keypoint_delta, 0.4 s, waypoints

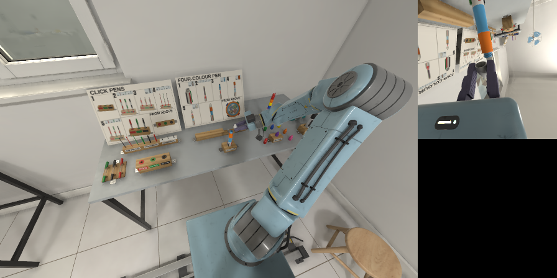R 136 462 498, -90 44 0, 0 -1 -100, 19. Camera 610, 0 73 68, 100 0 0

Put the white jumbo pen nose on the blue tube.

R484525548497443370516443411
